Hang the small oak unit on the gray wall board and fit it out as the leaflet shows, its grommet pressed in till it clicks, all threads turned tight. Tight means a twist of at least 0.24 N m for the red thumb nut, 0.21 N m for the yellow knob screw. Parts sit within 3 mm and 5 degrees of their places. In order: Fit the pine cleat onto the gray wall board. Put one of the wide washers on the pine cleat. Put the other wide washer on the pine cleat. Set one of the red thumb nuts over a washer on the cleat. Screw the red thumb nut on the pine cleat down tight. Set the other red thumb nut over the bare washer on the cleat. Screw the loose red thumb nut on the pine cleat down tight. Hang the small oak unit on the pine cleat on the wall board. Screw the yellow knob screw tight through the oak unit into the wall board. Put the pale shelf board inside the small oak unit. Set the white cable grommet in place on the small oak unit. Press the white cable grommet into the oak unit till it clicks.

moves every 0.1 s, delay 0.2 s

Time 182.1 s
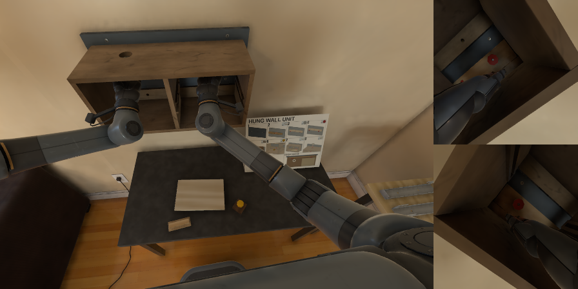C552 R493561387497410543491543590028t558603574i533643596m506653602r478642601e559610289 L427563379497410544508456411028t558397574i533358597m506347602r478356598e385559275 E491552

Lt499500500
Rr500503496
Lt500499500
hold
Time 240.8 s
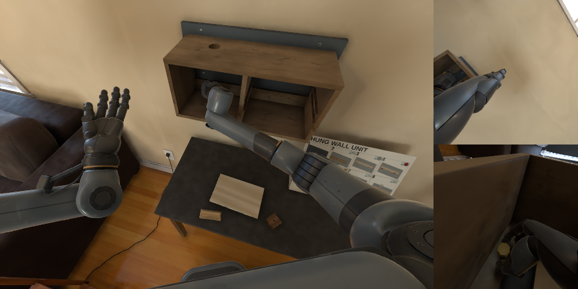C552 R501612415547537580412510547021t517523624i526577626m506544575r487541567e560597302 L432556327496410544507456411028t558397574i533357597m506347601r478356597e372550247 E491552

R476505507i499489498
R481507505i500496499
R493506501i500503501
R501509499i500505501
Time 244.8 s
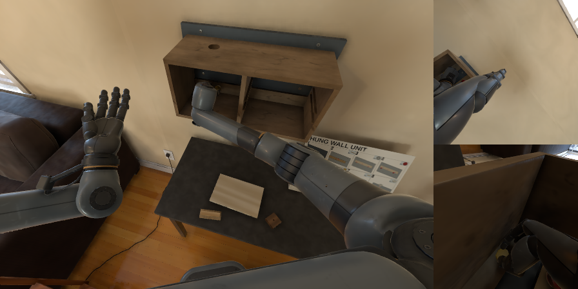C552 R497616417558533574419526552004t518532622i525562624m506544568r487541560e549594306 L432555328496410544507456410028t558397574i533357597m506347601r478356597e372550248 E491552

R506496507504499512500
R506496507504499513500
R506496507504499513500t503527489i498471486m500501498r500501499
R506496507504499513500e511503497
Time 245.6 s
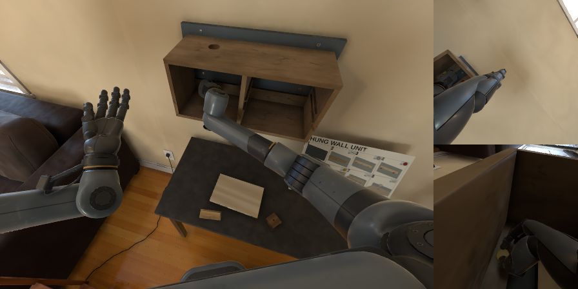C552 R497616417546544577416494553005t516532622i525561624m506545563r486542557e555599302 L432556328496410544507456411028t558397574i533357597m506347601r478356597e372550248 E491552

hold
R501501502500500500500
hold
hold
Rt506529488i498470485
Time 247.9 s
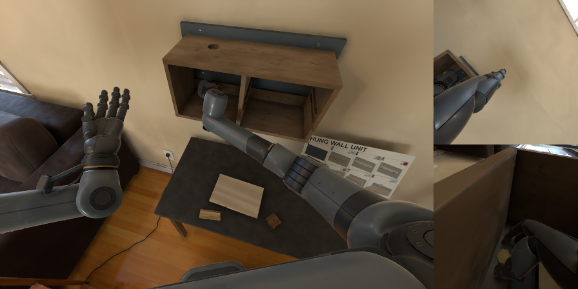C552 R496616416547543577416494554026t517516623i526574625m506544573r487541565e554599301 L432556328496410544507456411028t558397574i533357597m506347601r478356597e371550248 E491552

Rr500500501
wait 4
R501500499501498501500
hold
R502499500
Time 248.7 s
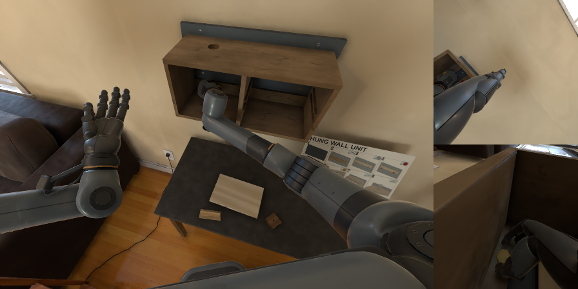C552 R496616416546543577416494554024t517518623i526574625m506544575r487540567e555600301 L432556328496410544507456411028t558397574i533357597m506347601r478356597e371550248 E491552

hold
hold
R502498505498500494500t500502500i500498500
R505496510496500487500t500503500i500496500
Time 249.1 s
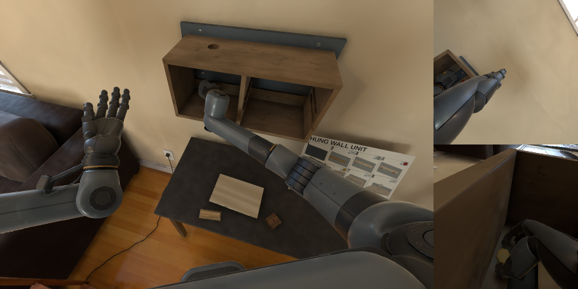C552 R497616416545543578415493552024t517518623i526574625m506544575r487540567e555600300 L432556328496410544507456411028t558397574i533357597m506347601r478356597e371550248 E491552

R504496509496500485500t500508499i499491498m500500498r500500498
R502498505496500485500t500502500i500498500m500501500r500500501
R500499502495500485500t500499500i500502500m500500501r500500501
R501499502495500485500i500504501m500500501r500500501
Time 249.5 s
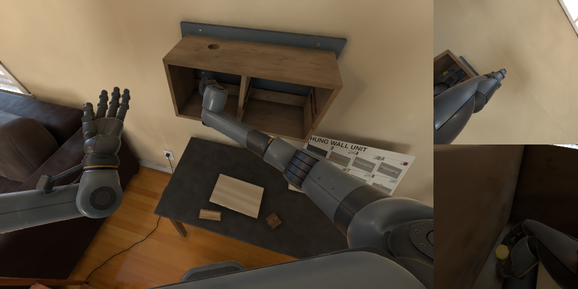C552 R498615419552538576415511552017t517523623i526569624m506544574r487540566e552594305 L432556327496410544507456411028t558397574i533357597m506347601r478356597e371550248 E491552

R502500504496500485500
R503501505496501486500i500504500
R504501504497501491500 L501500502
Ri500504501
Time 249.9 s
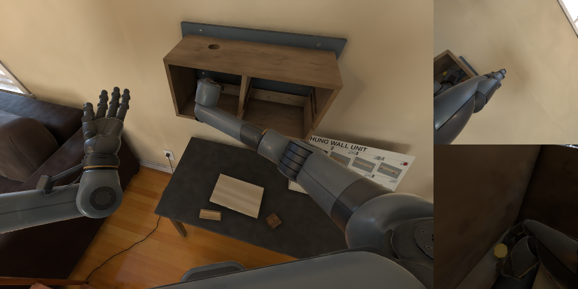C552 R498614420560530574420533550020t517520623i526570625m506544575r487540567e547590309 L432556328496410544507456411028t558397574i533357597m506347601r478356597e372550248 E491552

R505502504i500504501
L502500502
Rt500503500
Rt500505500i500502501
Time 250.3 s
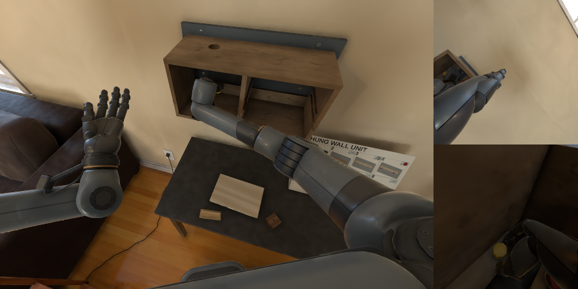C552 R498614420561529574422538550020t517520623i526571624m506544575r487540567e547589309 L432555328496410544507456411028t558397574i533357597m506347601r478356597e372550248 E491552

L501501502
R505502504t500504500
Rt500503500
Rt500503500
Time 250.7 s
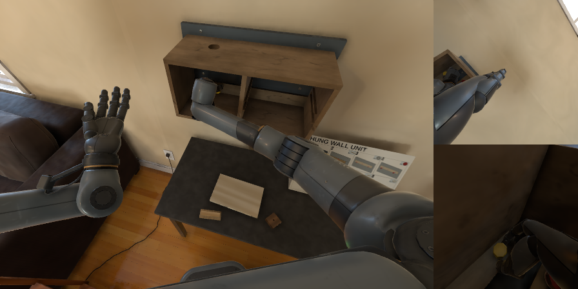C552 R498614420561529574422538550015t517525623i526571625m506544575r487540567e547589309 L432556328496410544507456411028t558397574i533357597m506347601r478356597e372551248 E491552

Rt500503500
Rt500503500
Rt500503500
R504502504t501504499i500495499 L501500501
Rt502516495i499483495m500500497r500500497
Rt503527490i498472490
Rt504529488i498471489m500500497r500500497
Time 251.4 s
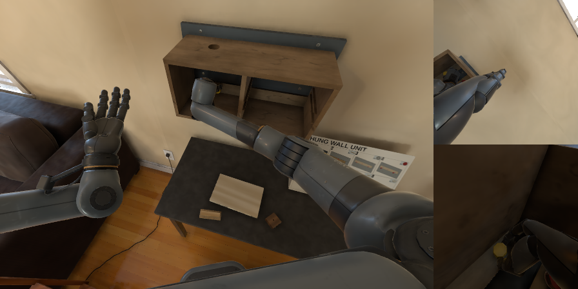C552 R498614420561529574422538550011t517529623i526570624m506544574r487540566e546589309 L432556328496410544507456411028t558397574i533357597m506347601r478356597e372550248 E491552

Rm500500497r500500497
Rm500500497r500500497
R505501503502501505500t505528489i498472489m500500497r500500497
R505501503503501510500m500500497r500500497
R505500503504500512500
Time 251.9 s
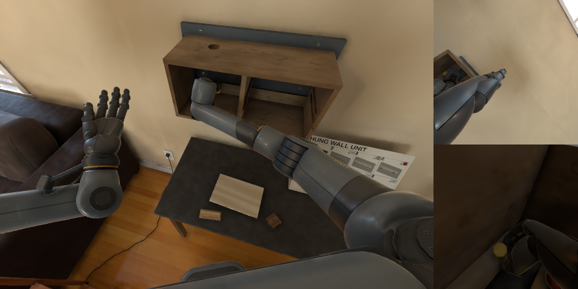C552 R498614420561529574422537550008t515531623i525568624m506544570r487540562e547590308 L432556328496410544507456411028t558397574i533357597m506347601r478356597e372550248 E491552

R505500503504500512500t507527489m500500497r500501497
R505500503503501513500
R505500503503500513500i498472489m500500497
R504500503504500513500t510526490r500501499
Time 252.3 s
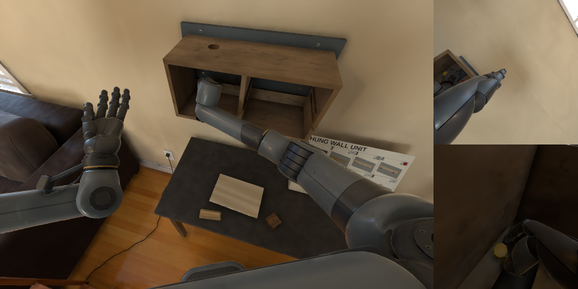C552 R498614420556536575417521552007t513532622i525568624m506544567r487541558e551593306 L432556328496410544507456411028t558397574i533357597m506347601r478356597e371550248 E491552

R504500503504500513500
R505500503504500513500m500501499r500501499
R505501503504500513500
R504503503502500508500t510526490i497471488
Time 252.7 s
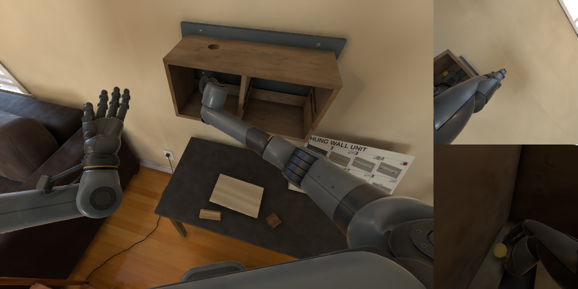C552 R498613420549541577415502552004t513534621i525566624m506544564r487542557e554596304 L432555328496410544507456411028t558397574i533357597m506347601r478356597e371550248 E491552

Rt507526489
hold
hold
R501501501500500500500
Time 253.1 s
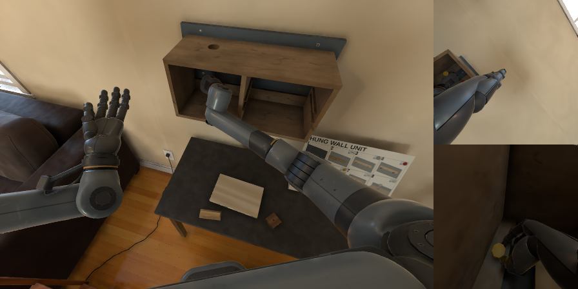C552 R498613420545543578415494552002t511536621i525565624m506545564r486543556e555597303 L432556328496410544507456411028t558397574i533357597m506347601r478356597e371550248 E491552

hold
hold
hold
R500500500
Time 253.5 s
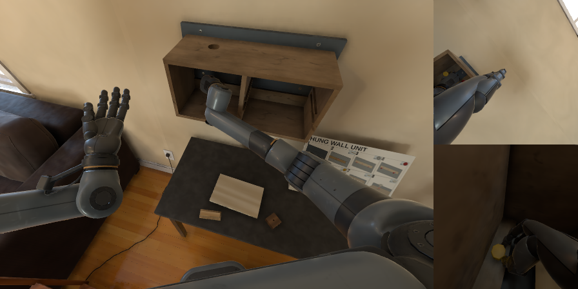C552 R498613420545543578415494552001t510537621i525564624m506545564r486543556e555597303 L432556327496410544507456411028t558397574i533357597m506347601r478356597e371550248 E491552

hold
hold
hold
Rt510523491i498475488 L500500500
Rt505506498i499483492m500500501r500500501
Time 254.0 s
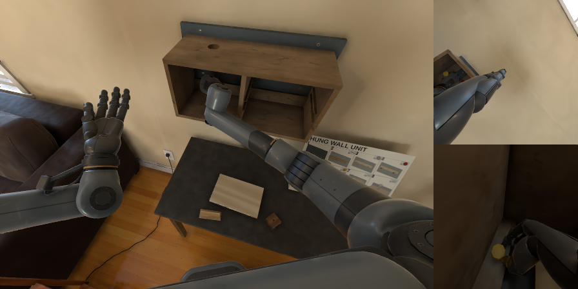C552 R497612420544543579415493552000t514550616i525559623m506545564r486543556e554597303 L432556327496410544507456411028t558397574i533357597m506347601r478356597e371550248 E491552

Rt501487505i500498498m500499505r500499505
Rt498470508i501513503m500501507r500497507
Rt501467508i502517503m500499509r500499506
Rt499467507i501516503m500499507r500500506
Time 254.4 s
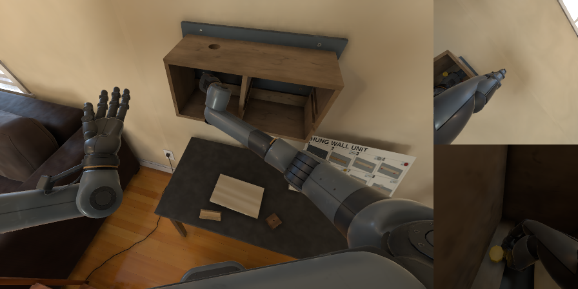C552 R497612420544543579415493552000t515549616i525560622m506544568r487541561e554597303 L432556328496410544507456411028t558397574i533357597m506347601r478356597e372550248 E491552

Rt504474503i501508500m500499504r500500504
Rt502489501i500504500m500500502
Rt502499500
Rt500505500i500504501
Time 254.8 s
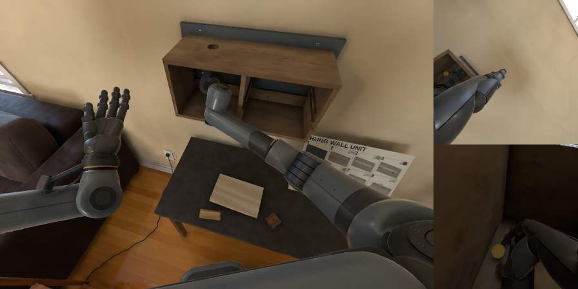C552 R498613419544543578415493552028t516513623i526572624m506544574r487540566e554597303 L432556328496410544507456411028t558397574i533357597m506347601r478356597e371550248 E491552

R501501502t500505500i500505501
L500500501
hold
Ri501506501
hold
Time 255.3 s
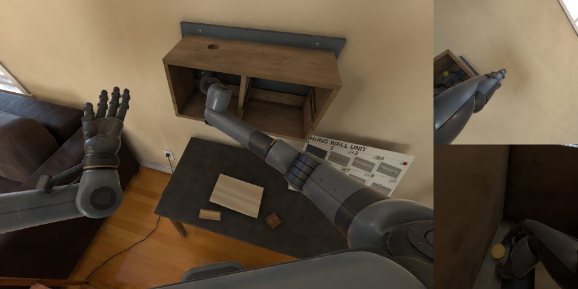C552 R498613420544543578415493552023t517518623i526572624m506544575r487540567e555597303 L432555328496410544507456411028t558397574i533357597m506347601r478356597e371550248 E491552

hold
R502502503499501496500t500502500i500501501
R504504504497501491500t500508499i499494499m500500498r500500499
R504505505496501487500t501515497i499487497m500500497r500500497
R504504505496501484500t501517497i499484496
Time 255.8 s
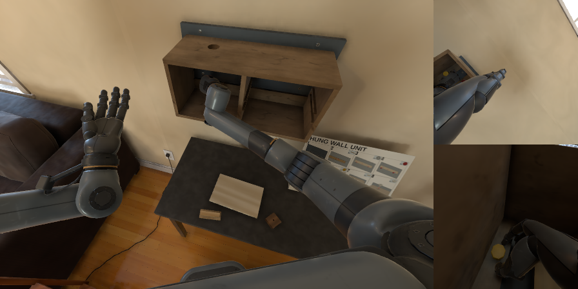C552 R498613420547542578415500552021t517520623i526572625m506544575r487540566e554596304 L432555328496410544507456411028t558397574i533357597m506347601r478356597e371550248 E491552

R502502504495500484500t500496501i501505501m500500502r500500501
R502502503495501484500t500493501i501507502
R504503502496501484500t500492501i501509502 L502500501
R504504503496501484500t500496500i501509502
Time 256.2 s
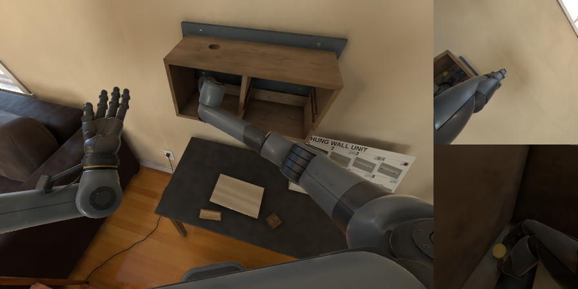C552 R498613420556535575417523551015t517523623i525567623m506544574r487540566e550592307 L432556328496410544507456411028t558397574i533357597m506347601r478356597e372550248 E491552

R504505504496501488500t500499500i501508502
Rt500501500
Ri501507502
R505504504i501508502
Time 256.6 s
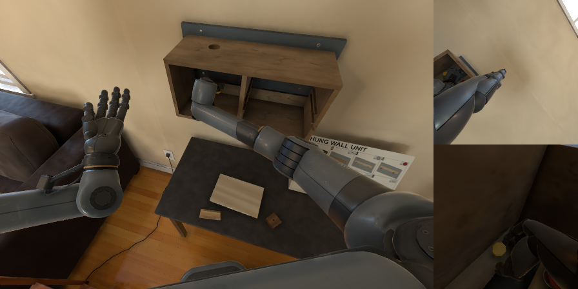C552 R498613420561528574422538550021t517519623i526570624m506544575r487540566e547589309 L432556328496410544507456410028t558397574i533357597m506347601r478356597e372550249 E491552

Rt500501500i501507501
Rt500505500i500502500
Ri500501500
Rt500505500
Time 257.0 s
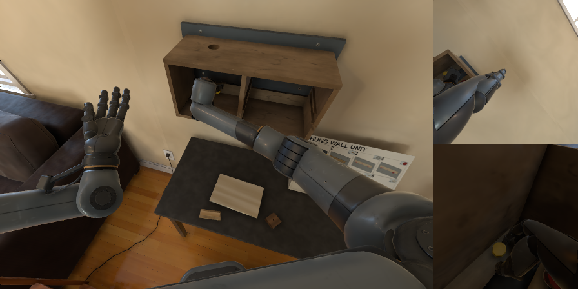C552 R498613420561528574422538550020t517521624i526571625m506544575r487540566e546589309 L432555328496410544507456410028t558397574i533357597m506347601r478356597e372550249 E491552

Rt500504500
Rt500504500
Rt500504500
Rt500504500
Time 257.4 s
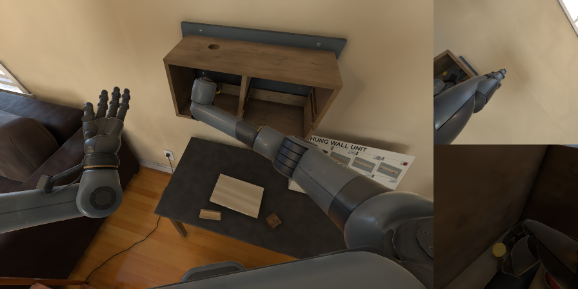C552 R498613420561528574422538550013t517527623i526570624m506544575r487540566e546589309 L432556328496410544507456411028t558397574i533357597m506347601r478356597e372550248 E491552

Rt500504500
Rt500505498i499495499m500500499
Rt502517495i499483496m500500497r500500498
Rt503527489i498473490r500500497
Rt504529488i498471488m500500497
Rt505529488i498471488m500500497r500500497
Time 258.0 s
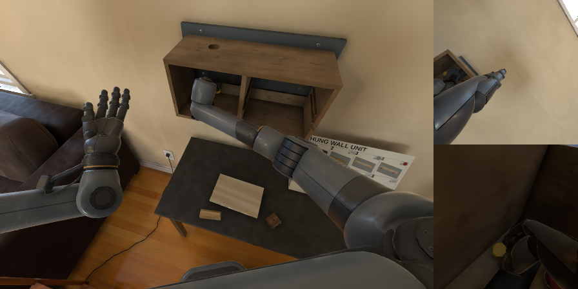C552 R498614420561528574422538550008t516531623i525568624m506544573r487540565e546589309 L432556328496410544507456411028t558397574i533357597m506347601r478356597e372550248 E491552

Ri498472489m500500497r500500497
R506503503501501502500m500500497
R506502503502501507500m500500497r500500497
R507502503502500511500
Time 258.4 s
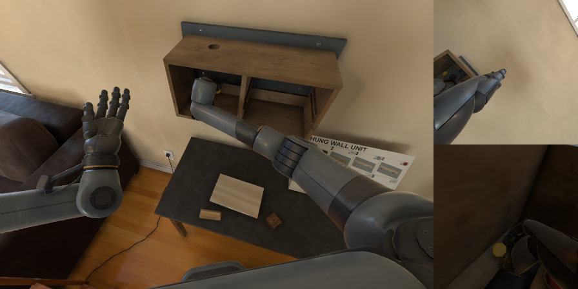C552 R498614420561529574422536551007t515532623i525567624m506544569r487540561e547590309 L432556328496410544507456411028t558397574i533357597m506347601r478356597e372550248 E491552

R507501503503500512500m500500497r500501497
R506501503504501512500
R506501503504501512500t509526489m500500497r500501498
R506501503503500513500
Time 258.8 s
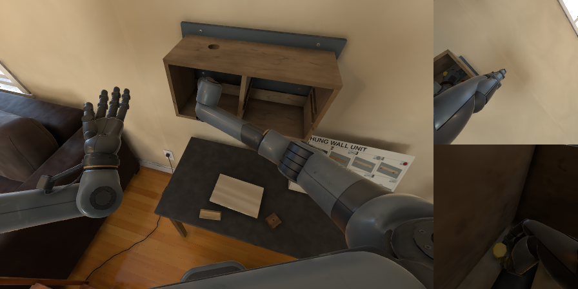C552 R498614420555536575417520552005t512534622i525568624m506544566r487541558e550593307 L432556328496410544507456411028t558397574i533357597m506347601r478356597e372550248 E491552

R506501504503500513500
R505501504504500513500t512524491i498471488m500501499r500501499
R506502503504501513500
R505503503503501509500
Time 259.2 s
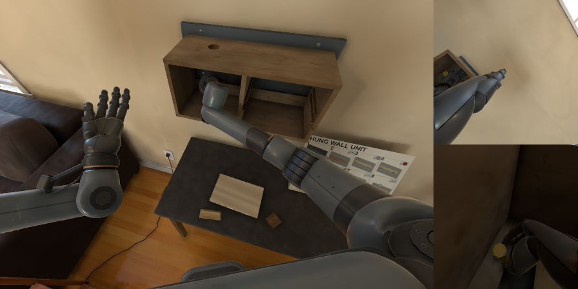C552 R498613420548542577415501552003t512535621i525566624m506544564r487542557e554596304 L432555328496410544507456410028t558397574i533357597m506347601r478356597e372550248 E491552

R504504503501500504500t507524490
hold
hold
R501501501
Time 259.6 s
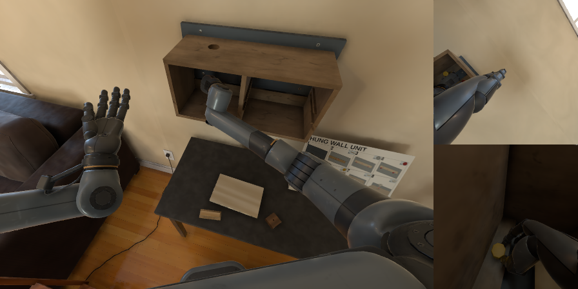C552 R499613420545543578415493552001t511538621i525566624m506545564r486542557e555598303 L432556328496410544507456411028t558397574i533357597m506347601r478356597e372550248 E491552

hold
hold
hold
R500500500
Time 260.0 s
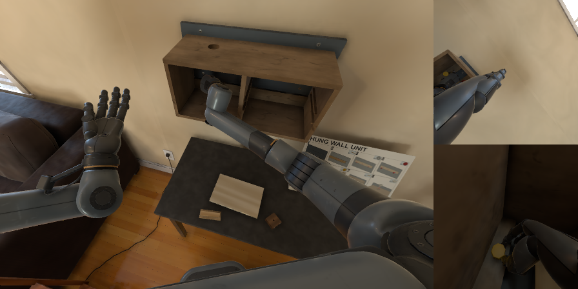C552 R498613420545544578415493552000t511538620i525565624m506545564r486542557e555598302 L432556328496410544507456411028t558397574i533357597m506347601r478356597e371550248 E491552

hold
Rt509524490i498472488
hold
hold
Rt504508497i498477489
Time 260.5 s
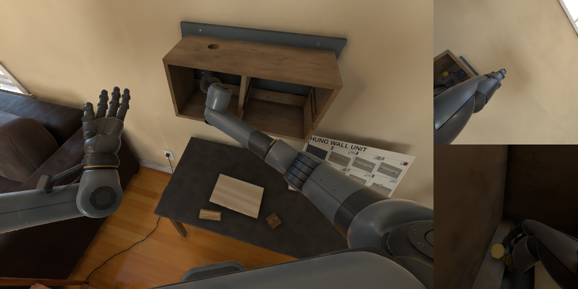C552 R498612420544543578415493552000t516554615i525558623m506545564r486542557e554597302 L432556328496410544507456411028t558397574i533357597m506347601r478356597e372550247 E491552

R505502497t504508497
R506502497t503508496
Rt503507496i498478490
Rt502496501i499488495m500500502r500499502
